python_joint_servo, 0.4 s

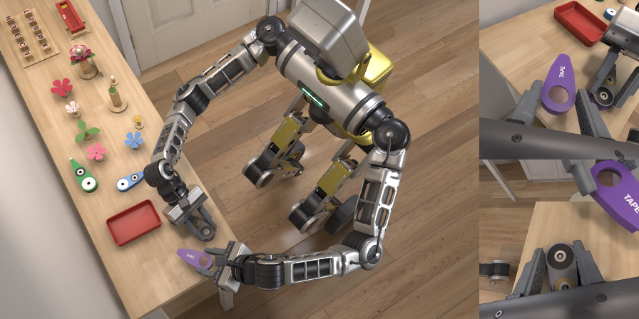R joints 67 11 -51 64 -87 80 -55, 537 48 27, -8 74 -67, 99 11 1, 37. L joints 60 31 -35 78 -97 75 -35, 599 122 71, 35 -71 -62, -90 -44 0, 44. Torso joints 242. Base. Camera 756 411 1272, -31 -33 -89, -75 67 1
right.servo_j([1.169, 0.200, -0.886, 1.115, -1.525, 1.392, -0.967])
right.gripper.move(0.037)
left.servo_j([1.040, 0.539, -0.605, 1.368, -1.686, 1.311, -0.615])
left.gripper.move(0.044)
torso.move(0.242)
base.move(0.000, 0.000, 0.000)

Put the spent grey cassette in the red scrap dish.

right.servo_j([1.197, 0.200, -0.880, 1.120, -1.515, 1.410, -0.943])
right.gripper.move(0.031)
left.gripper.move(0.034)
